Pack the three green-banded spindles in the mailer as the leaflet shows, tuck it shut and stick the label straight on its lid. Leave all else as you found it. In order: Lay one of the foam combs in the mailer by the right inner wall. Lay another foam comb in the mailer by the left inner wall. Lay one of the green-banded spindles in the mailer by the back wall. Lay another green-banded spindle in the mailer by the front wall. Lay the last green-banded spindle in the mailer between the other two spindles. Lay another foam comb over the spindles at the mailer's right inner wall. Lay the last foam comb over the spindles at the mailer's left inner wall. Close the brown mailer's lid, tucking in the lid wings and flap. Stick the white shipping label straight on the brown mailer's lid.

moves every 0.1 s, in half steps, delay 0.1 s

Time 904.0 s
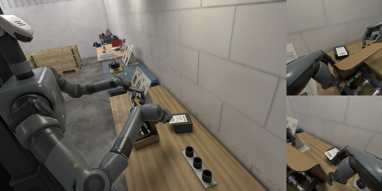C528 R508634422476588540585499553012t516527624i525567625m506544574r487540566e452601311 L479637474508588453401501484015t518476624i525433624m506456575r487460566e362612503

R459508511 Lt501496499i500499501
R465508519t501494501 Lt502495499
R471506522t502493501 Lt502494499
R478504522t502493501 L500498500t502493499
R485502520t503493501 L496500501
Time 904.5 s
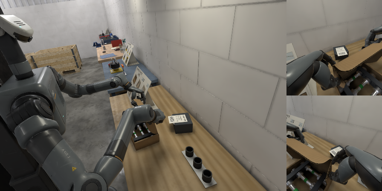C528 R498636425476588540585499553012t515527623i525567625m506544575r487540566e449603310 L479637474508588453401501485015t516476623i525432625m506456575r487460566e362612503

R489502517 L491504501t502495500
R492502510t503497501i500499499 L493502500
Rt503498501
Li500501499
Rt503500500
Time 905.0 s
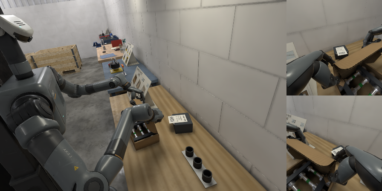C528 R497636427476588540585499553017t516523624i525568625m506544575r487540566e449605312 L478637474508588453401501484013t517473623i525432626m506456575r487460566e361612503

Rt501505499i500498499 Lt501498500i500502499
Rt501509498i500494499m500500497r500501498 Lt501499500
Rt501512498i499491498r500500497
R493502500501500494500t501512498i499490498 L493504497502500496500t501503500i500499500
R477508491507500481500t502506499i500494499m500499500r500499500 L476510497508500483500t501503500
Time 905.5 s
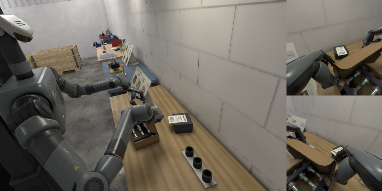C528 R497636427476588540585499553011t516528623i525566624m506544572r487540564e449605312 L478637474508588454401501484013t517473624i525432625m506456575r487460566e361612504

R462514482511500473500t501498500i500501500m500500502r500500502 L459516493510500472500t501504500i500498500
R458520480509500474500t501494501i500504501m500500503r500500503 L456518488509500474500
R462522487507500481500t501494501i500504501 L462522487508500480500t501503500
R470526491506500484500t502494501i500503500 L471526488506500484500
R474528493506500487500 L477530491504500485500
